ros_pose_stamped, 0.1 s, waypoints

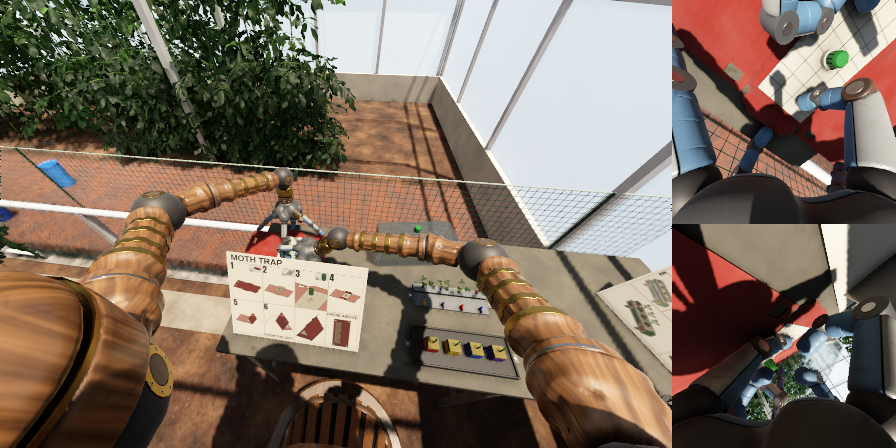R 576 290 833, -4 71 -70, -4 70 71, 11, tips 0 4 175, 34 0 132, 0 34 132, -34 0 132. L 731 337 835, -17 -1 -98, -98 -8 17, 57, tips 0 38 168, 146 0 157, 1 -38 168, -146 0 158. Base. Camera 114 15 1631, 66 12 -74, 17 -98 0
right_pose: {position: {x: 0.5758, y: 0.2896, z: 0.8327}, orientation: {x: 0.026, y: -0.922, z: -0.386, w: 0.013}}
right_gripper: {position: 0.0107}
right_thumb: {thumb_x: 0.0000, thumb_y: 0.0040, thumb_z: 0.1753}
right_index: {index_x: 0.0338, index_y: 0.0002, index_z: 0.1324}
right_middle: {middle_x: 0.0002, middle_y: 0.0343, middle_z: 0.1319}
right_ring: {ring_x: -0.0344, ring_y: 0.0003, ring_z: 0.1323}
left_pose: {position: {x: 0.7305, y: 0.3372, z: 0.8350}, orientation: {x: 0.733, y: -0.675, z: -0.060, w: 0.064}}
left_gripper: {position: 0.0565}
left_thumb: {thumb_x: 0.0000, thumb_y: 0.0378, thumb_z: 0.1681}
left_index: {index_x: 0.1461, index_y: 0.0001, index_z: 0.1574}
left_middle: {middle_x: 0.0005, middle_y: -0.0383, middle_z: 0.1683}
left_ring: {ring_x: -0.1457, ring_y: -0.0001, ring_z: 0.1577}
base: {forward: 0.0000, left: 0.0000, turn_left: 0.000}

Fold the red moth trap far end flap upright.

right_pose: {position: {x: 0.5770, y: 0.2881, z: 0.8234}, orientation: {x: 0.024, y: -0.925, z: -0.380, w: 0.013}}
right_gripper: {position: 0.0350}
right_thumb: {thumb_x: 0.0000, thumb_y: -0.0200, thumb_z: 0.1873}
right_index: {index_x: 0.0339, index_y: 0.0002, index_z: 0.1323}
right_middle: {middle_x: 0.0003, middle_y: 0.0340, middle_z: 0.1325}
right_ring: {ring_x: -0.0343, ring_y: 0.0001, ring_z: 0.1329}
left_pose: {position: {x: 0.7266, y: 0.3365, z: 0.8370}, orientation: {x: 0.732, y: -0.675, z: -0.058, w: 0.066}}
left_gripper: {position: 0.0557}
left_thumb: {thumb_x: 0.0000, thumb_y: 0.0375, thumb_z: 0.1683}
left_index: {index_x: 0.1464, index_y: 0.0001, index_z: 0.1573}
left_middle: {middle_x: 0.0005, middle_y: -0.0385, middle_z: 0.1683}
left_ring: {ring_x: -0.1460, ring_y: -0.0001, ring_z: 0.1571}
base: {forward: 0.0002, left: 0.0000, turn_left: 0.000}
